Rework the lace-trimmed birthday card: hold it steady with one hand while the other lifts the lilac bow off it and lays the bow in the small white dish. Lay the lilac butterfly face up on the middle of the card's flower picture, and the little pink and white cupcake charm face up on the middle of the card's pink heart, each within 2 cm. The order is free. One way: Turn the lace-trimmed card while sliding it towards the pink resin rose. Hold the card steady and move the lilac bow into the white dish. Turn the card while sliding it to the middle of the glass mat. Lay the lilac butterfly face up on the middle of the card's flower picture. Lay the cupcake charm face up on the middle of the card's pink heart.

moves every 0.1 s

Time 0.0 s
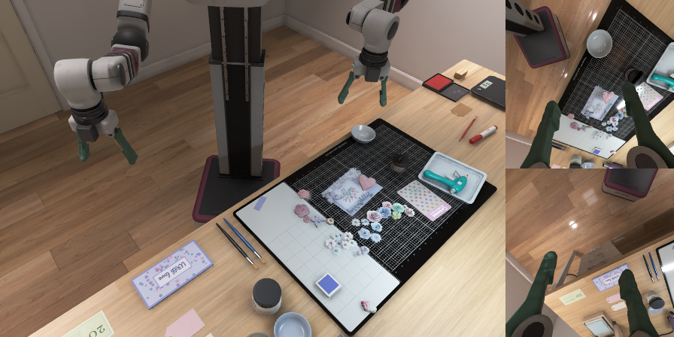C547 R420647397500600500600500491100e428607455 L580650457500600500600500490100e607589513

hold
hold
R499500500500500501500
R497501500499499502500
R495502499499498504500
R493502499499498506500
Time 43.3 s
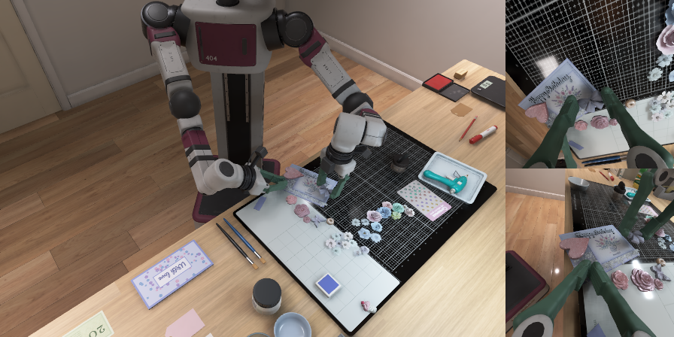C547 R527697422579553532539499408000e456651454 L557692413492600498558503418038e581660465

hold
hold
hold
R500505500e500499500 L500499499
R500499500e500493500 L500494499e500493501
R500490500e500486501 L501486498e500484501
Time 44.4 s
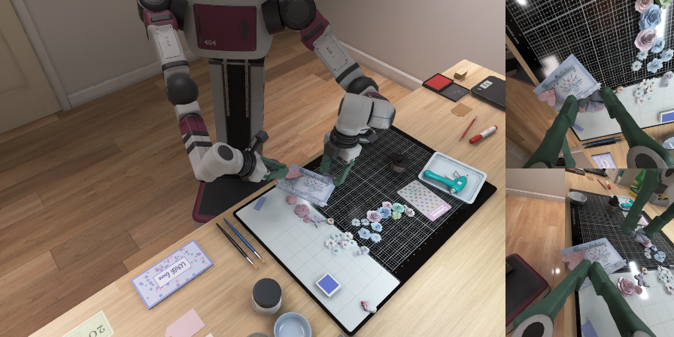C547 R527682422578553532538500408000e456640455 L557677412492600498558503418038e581646464

R500485500e501475498 L500485500e500482502
R500491501e502476496 L500492501e499489503
Re501490497
hold
R500501499
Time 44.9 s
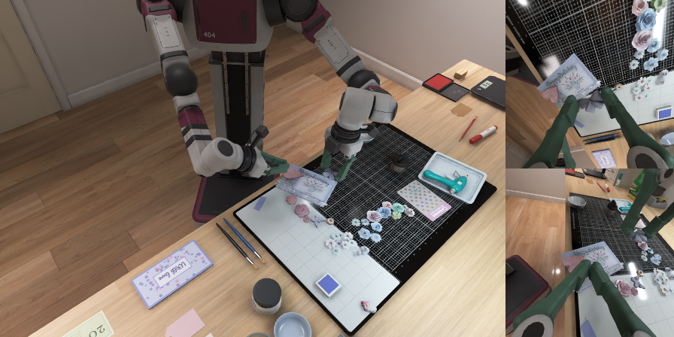C547 R527679423578553532538500408000e456632454 L557674412492600498558503418038e581641465

hold
hold
R491493500500500501540 L505500509500504500500
R480486500500500501540 L511501519501508499500
R468479500499500502540 L517502529502512498500
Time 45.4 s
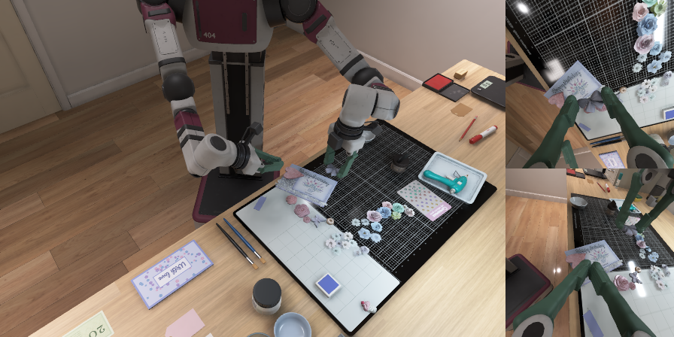C547 R523676422578554532538500408000e453639457 L559674416493600499553503415038e584641468

R460472501499500503540 L521502537504515498500
R456470501499500504540 L522502539506516497500
R456470500499499504540 L522502538507517497500
R456470499499499503540 L522503538507517497500
R456469499499499502540 L522503538507516497500
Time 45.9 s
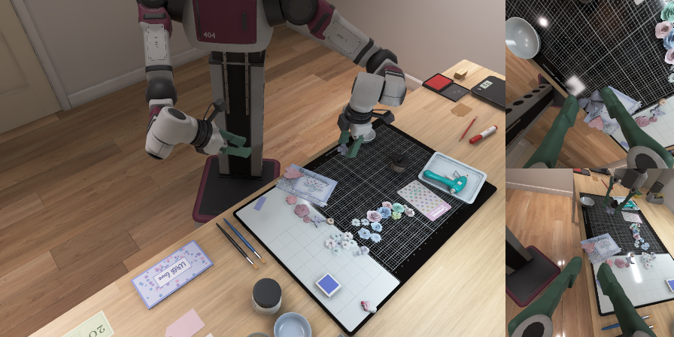C547 R497659422574561530537500407032e440646459 L572676439500599511522511403038e597636483

R455469500499500501533 L523502538507516498500
R456469500498502500500 L523502539507516499500
R456468500497504499500 L523503539507517500500
R455468500496506497500 L523503539507517500500
R455469499495506497500 L523502539508516500500
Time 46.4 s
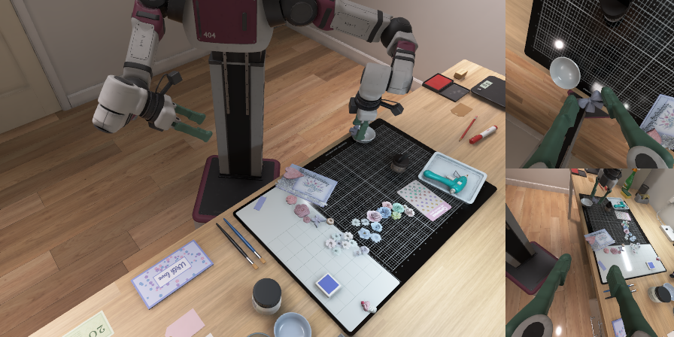C547 R472642421577561520530493405060e421643457 L585677461507597523490523403038e607620500

R457470499495504499500 L522502539508515501500
R465474499496503500500 L522507537508515501500
R475481499498503500500 L521514534507514501500
R486489499 L515520523505510501500
L507522510
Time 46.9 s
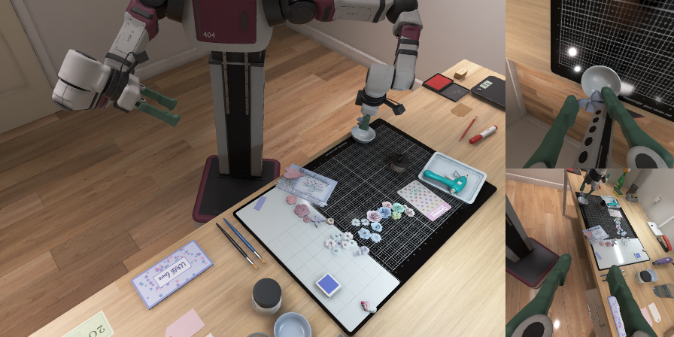C547 R457632421577562513525488404060e406637458 L595684478512594532467534412038e610606509

L502515502
hold
L499500500
hold
hold
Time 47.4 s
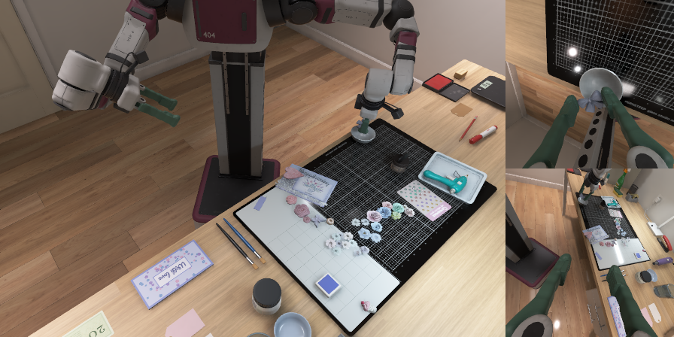C547 R457632421577562513525489404060e406637458 L595687478512594532467534412038e609612511

hold
hold
R500499502 L500499501
hold
L499499501
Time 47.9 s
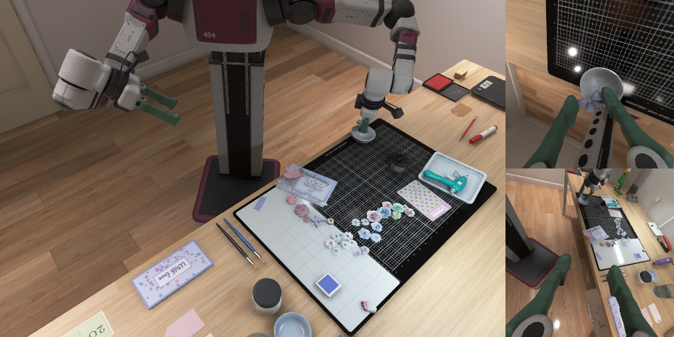C547 R458631422577562513525489404060e406637458 L595687478512594532468534412038e609611511

hold
hold
hold
L501509499
L501519499
L501519499
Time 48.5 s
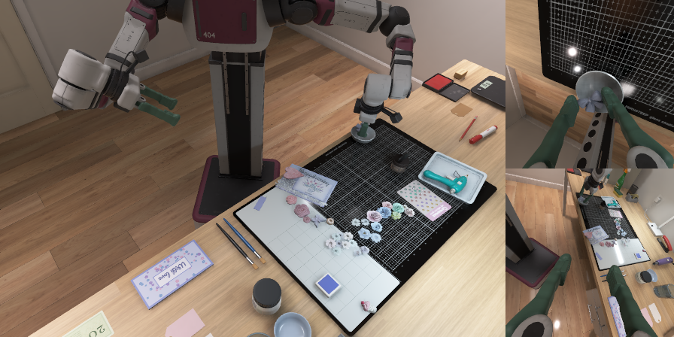C547 R457632421577562513525489404060e406637458 L595692478511594532467534412038e608617512

L501514499500501500506
L500507500
L499502500
hold
hold
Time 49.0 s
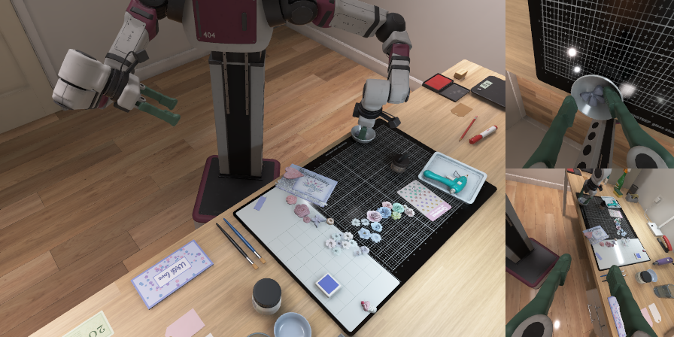C547 R457632421577562513525489404060e406637458 L595695478512594532467534412044e607623513

hold
hold
hold
L500489500
L499478499
L493475493500505502500
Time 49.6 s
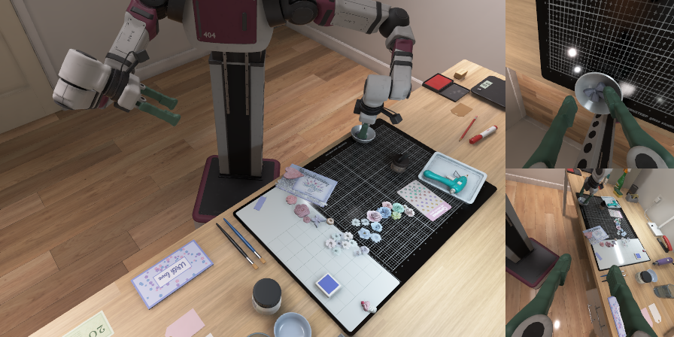C547 R458631421577562513525489404060e406637458 L595690477512594532467534412044e608617511

L486477485499510504540
L482486478499513505540
L479495475499516506540
L478500474498517506540
L478501474498517506540
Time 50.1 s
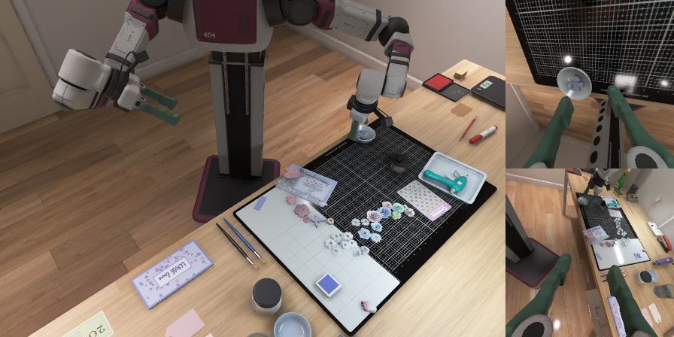C547 R458632421577562513525489404060e406637458 L585684466511596527442528423061e606624503

L478501474498516506536
L478501474498516505500
L479500475497517505500
L479500475496517506500
L479501476495516507500
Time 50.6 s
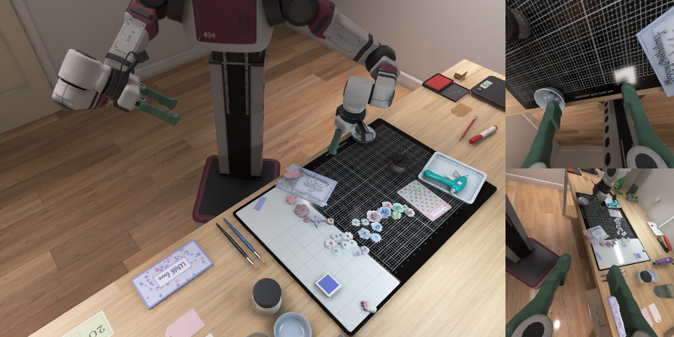C547 R458632421577562513525489404060e406637458 L573684451507598519418517445097e598639492

L480501476494515507500
L480500476494515506500
L480500476494516505500
L480500476494516505500
L479500476494516505500
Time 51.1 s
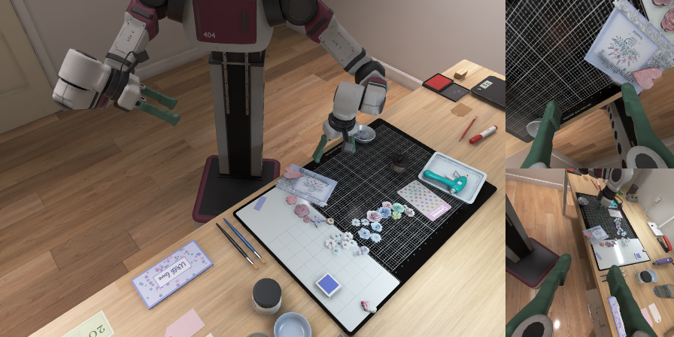C547 R458632421577562513525489404060e406637458 L562684438500600507404502472097e590646483

L479500475494516504500
L479500475494517503500
L479500475495517503500
L478500475495517503500
L478501475495517501500
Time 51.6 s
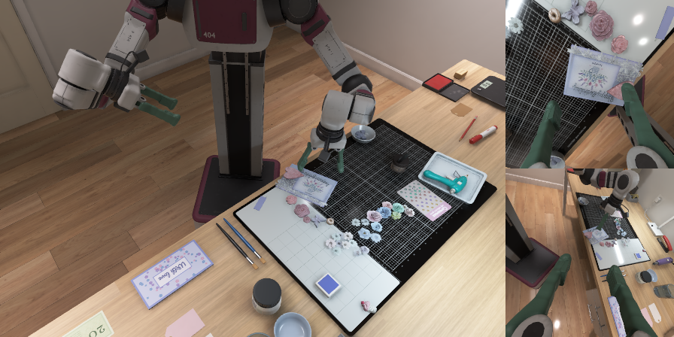C547 R458632421577562513525489404060e406637458 L550684423494600499400495505097e579651473

L478501475496517500500
L479505475497517499500
L480510476499515497500
L486517484501510495500
L494520492503505494500
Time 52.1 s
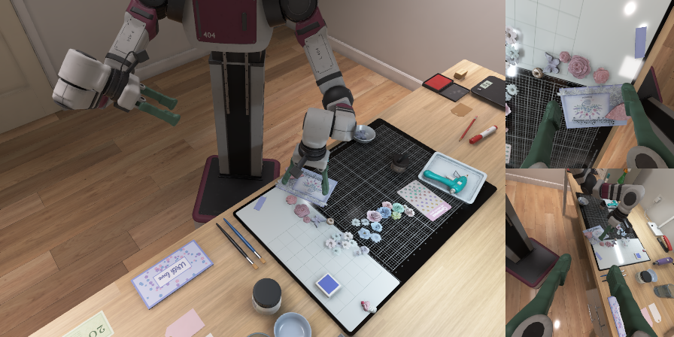C547 R458632421577562513525489404060e406637458 L540688411497600497405498532097e564654464

L498513498502502496500
hold
L501500501
hold
L500501500
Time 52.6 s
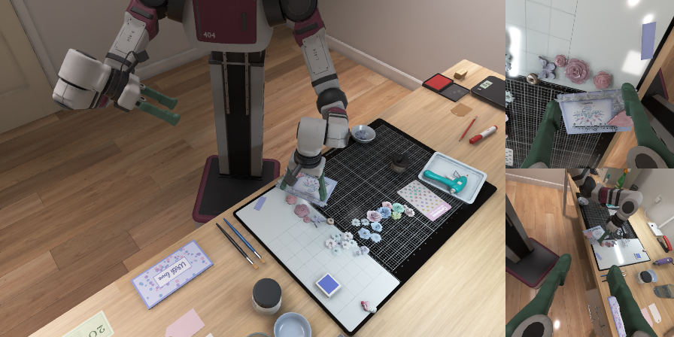C547 R458631422577562513525489404060e406637458 L539692410501600499406502535097e561655463

L500507500500499500500
L500513500
L500516500500499500500
L499516500500498500500
L500513500
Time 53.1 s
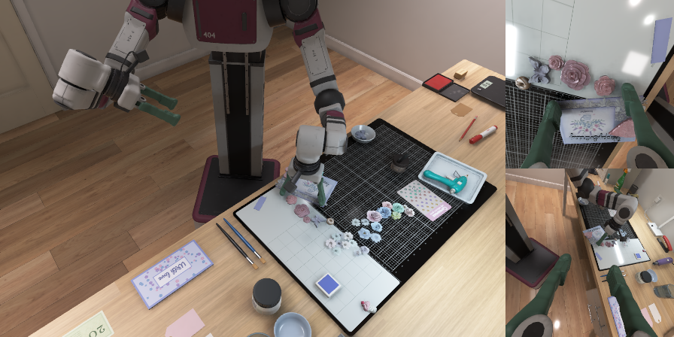C547 R458632421577562513525489404060e406637458 L539698410502600500406502533097e559657465

L500509500
L501509502500503500500
R501501497500500500500 L502509504501505500500
L504510507501508500500
L506509509501510500500
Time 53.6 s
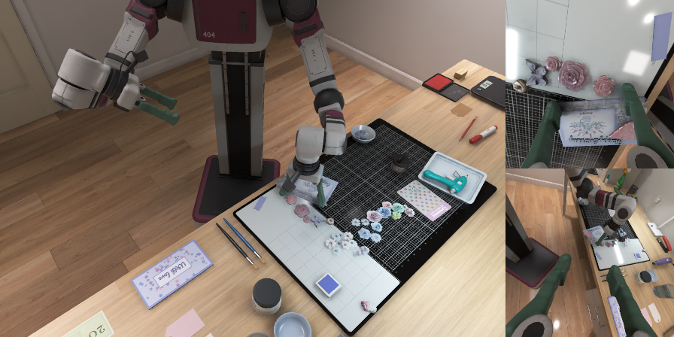C547 R457631422577562513525488404060e406637458 L539699410501600498407502537098e560658466

L507509510502511499500
L508509510502511499500
R501500499 L508509510501511499500
R501500499 L509510510501511499500
R502500499 L510509511501511499500
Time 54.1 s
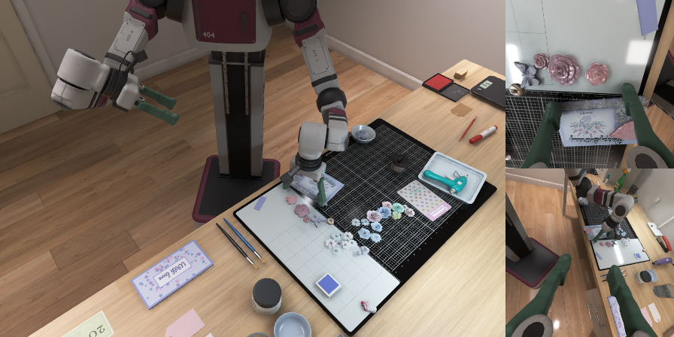C547 R457631422578562513525488404060e406637458 L541699414501600498416502554098e563658469

L510509511501511499500
L510510510501511499500
L510509509501511499500
L510509509501510499500
L510509509501510499500
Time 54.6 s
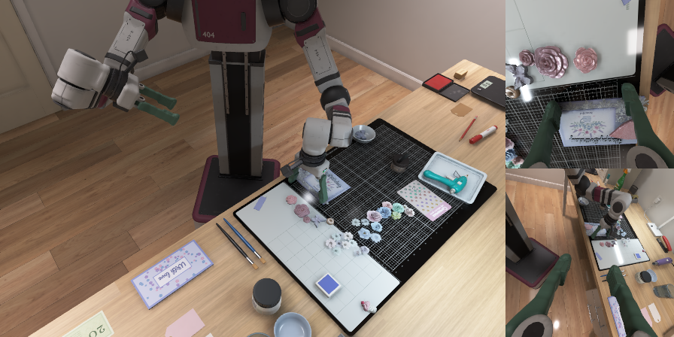C547 R457631422578562513525488404060e406637458 L544699418501600498430502571098e566659472

L510509509501511499500
L510509508501511499500
L510509507501509499500
L509509506501506499500
L507509505501504499500
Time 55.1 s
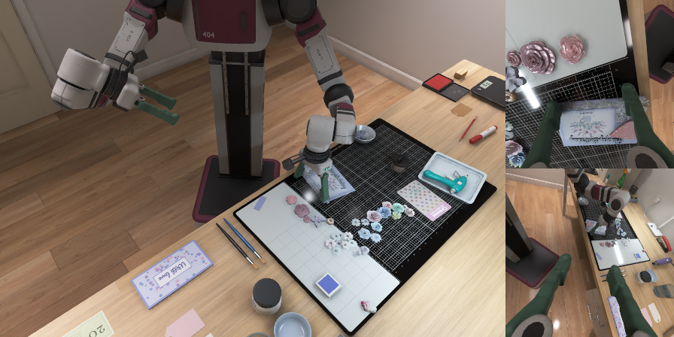C547 R457631422578562513525488404060e406637458 L547699421501600499442502582098e569659475

hold
hold
hold
L506509504501503500500
L507509506501506500500
